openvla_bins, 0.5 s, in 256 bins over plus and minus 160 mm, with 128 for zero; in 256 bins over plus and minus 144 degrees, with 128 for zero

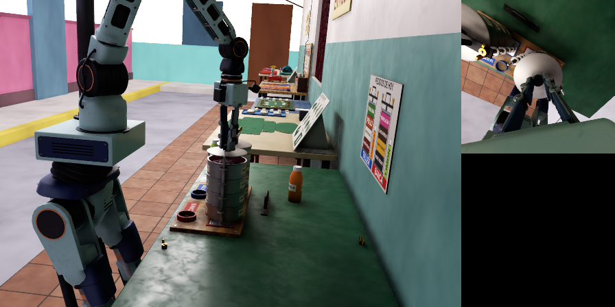R -10 -33 1306, -6 97 25, 61 24 -75, 25. Base. Camera 548, 5 -97 -25

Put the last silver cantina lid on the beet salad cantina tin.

127 145 132 128 128 128 0 128 128 128
